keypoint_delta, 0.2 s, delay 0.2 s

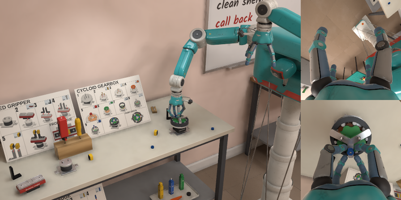R 139 1045 1859, 0 100 0, -97 0 -26, 29, tips 0 -21 123, 21 0 123, 0 21 123, -21 0 123. L 453 543 1434, 0 100 0, -53 0 85, 126, tips 0 73 123, 73 0 123, 0 -73 123, -73 0 123. Base. Camera 1151, -1 45 89, 100 1 0

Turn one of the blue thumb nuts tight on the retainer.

R500503500491500525509500475t500500500i500500500m500500500r500500500 L500500500
